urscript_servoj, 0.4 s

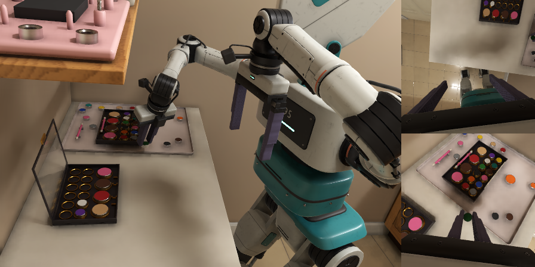R joints 101 59 -103 119 -103 100 135, 416 -347 64, 9 -38 -92, -97 -24 0, 25. L joints 126 25 -79 109 -50 102 -89, 291 64 293, 0 0 -100, 0 -100 0, 128. Torso joints 300. Base. Camera 713 643 683, -40 -78 -49, -91 40 11
servoj([1.7546, 1.0285, -1.7976, 2.0826, -1.7997, 1.7537, 2.3611]) # right
rq_move(206) # right
servoj([2.2027, 0.4397, -1.3855, 1.8999, -0.8681, 1.7744, -1.5502]) # left
rq_move(0) # left
set_torso([0.300])
set_base([0.000, 0.000, 0.0000])

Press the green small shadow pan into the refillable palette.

servoj([1.7303, 0.7662, -1.7531, 1.8207, -1.8047, 1.7107, 2.1792]) # right
rq_move(255) # right
set_base([0.000, 0.000, -0.0002])
